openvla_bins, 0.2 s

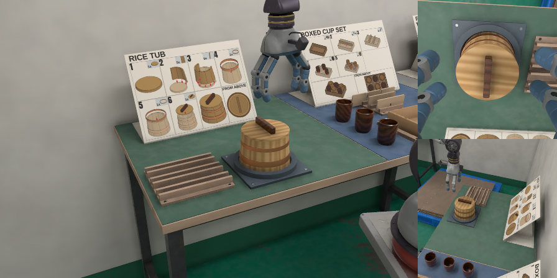R 176 -120 950, 7 91 40, -89 24 -38, 90, tips 18 -53 147, 18 53 147, -18 53 147, -18 -53 147. Camera 562, -5 -90 -44

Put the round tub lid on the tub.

done
